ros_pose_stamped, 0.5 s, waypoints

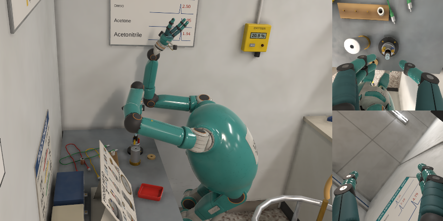R 272 -92 1556, -54 4 84, -33 -93 -17, 126, tips 0 -75 146, 12 74 147, -12 74 147. L 441 59 978, -2 3 -100, 38 -93 -4, 50, tips 0 34 145, 12 -33 147, -12 -33 147. Base. Camera 50 1701 1872, 13 -90 -42, -98 -17 8
right_pose: {position: {x: 0.2724, y: -0.0917, z: 1.5556}, orientation: {x: -0.280, y: -0.035, z: 0.941, w: 0.185}}
right_gripper: {position: 0.1261}
right_thumb: {thumb_x: 0.0000, thumb_y: -0.0749, thumb_z: 0.1456}
right_index: {index_x: 0.0115, index_y: 0.0737, index_z: 0.1467}
right_middle: {middle_x: -0.0115, middle_y: 0.0737, middle_z: 0.1467}
left_pose: {position: {x: 0.4406, y: 0.0589, z: 0.9779}, orientation: {x: -0.981, y: -0.192, z: 0.006, w: 0.019}}
left_gripper: {position: 0.0499}
left_thumb: {thumb_x: 0.0000, thumb_y: 0.0340, thumb_z: 0.1453}
left_index: {index_x: 0.0115, index_y: -0.0330, index_z: 0.1467}
left_middle: {middle_x: -0.0115, middle_y: -0.0330, middle_z: 0.1467}
base: {forward: 0.0000, left: 0.0000, turn_left: 0.000}

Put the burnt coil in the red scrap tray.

right_pose: {position: {x: 0.2725, y: -0.0917, z: 1.5556}, orientation: {x: -0.280, y: -0.035, z: 0.941, w: 0.185}}
right_index: {index_x: 0.0115, index_y: 0.0736, index_z: 0.1468}
right_middle: {middle_x: -0.0115, middle_y: 0.0736, middle_z: 0.1468}
left_pose: {position: {x: 0.4407, y: 0.0586, z: 0.9351}, orientation: {x: -0.981, y: -0.193, z: 0.005, w: 0.018}}
left_gripper: {position: 0.0342}
left_thumb: {thumb_x: 0.0000, thumb_y: 0.0247, thumb_z: 0.1454}
left_index: {index_x: 0.0115, index_y: -0.0239, index_z: 0.1468}
left_middle: {middle_x: -0.0115, middle_y: -0.0239, middle_z: 0.1468}
